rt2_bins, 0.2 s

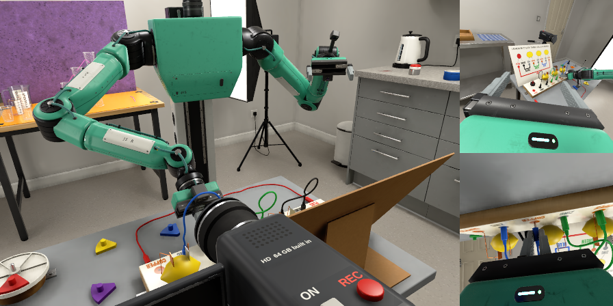R 746 -146 61, 80 15 -58, -19 98 0, 11. L 475 323 339, 85 -49 -18, -50 -86 -2, 110. Camera 1319 -284 507, -88 28 -38, 32 95 -3

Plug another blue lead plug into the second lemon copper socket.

0 128 128 124 128 128 128 254 128 128 128 128 128 128 0
